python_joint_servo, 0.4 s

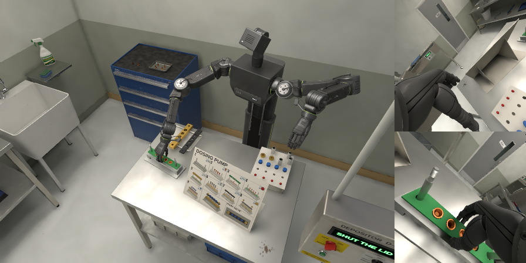R joints 78 32 -100 61 62 -41 40, 688 -221 963, -1 -5 -100, 100 8 -1, 35, tips 12 14 104, 20 62 105, 5 62 105, -8 36 47, -19 35 43. L joints 38 117 -17 118 108 -64 20, 392 413 1303, 0 0 -100, -100 0 0, 81, tips 13 10 103, 18 -89 104, 3 -90 105, -11 -90 102, -24 -88 86. Torso joints 839. Base. Camera 1252 613 2197, -50 -48 -72, -64 76 -5
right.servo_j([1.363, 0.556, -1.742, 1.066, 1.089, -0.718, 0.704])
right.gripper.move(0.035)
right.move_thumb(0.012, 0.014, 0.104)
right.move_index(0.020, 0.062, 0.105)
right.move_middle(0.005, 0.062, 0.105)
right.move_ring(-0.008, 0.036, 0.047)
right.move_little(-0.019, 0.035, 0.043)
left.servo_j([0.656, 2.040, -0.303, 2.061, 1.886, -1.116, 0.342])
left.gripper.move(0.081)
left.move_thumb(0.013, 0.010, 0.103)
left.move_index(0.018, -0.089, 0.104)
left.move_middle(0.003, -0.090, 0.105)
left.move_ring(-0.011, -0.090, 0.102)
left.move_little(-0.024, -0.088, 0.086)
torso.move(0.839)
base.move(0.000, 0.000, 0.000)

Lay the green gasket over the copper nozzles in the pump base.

right.servo_j([1.356, 0.545, -1.739, 1.041, 1.098, -0.709, 0.688])
right.gripper.move(0.020)
right.move_thumb(0.013, 0.029, 0.101)
right.move_index(0.020, 0.055, 0.104)
right.move_middle(0.005, 0.053, 0.102)
right.move_ring(-0.008, 0.035, 0.047)
right.move_little(-0.018, 0.035, 0.043)
